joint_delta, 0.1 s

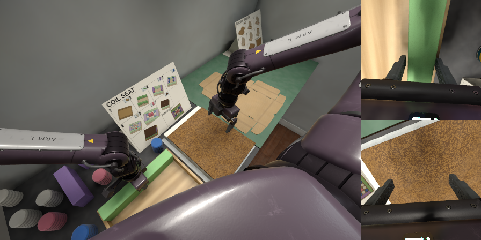R joints -31 128 6 121 -48 13 42, 384 -351 173, 0 0 -100, -99 -13 0, 110. L joints 98 15 -128 118 -54 -8 118, 321 57 67, -1 0 -100, 94 35 -1, 57. Torso joints 809. Base. Head -25 54. Camera 122 -33 690, 53 -25 -81, -43 -90 0

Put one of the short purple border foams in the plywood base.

R501500499501500499500500 L522512516521485516510500 B500500500
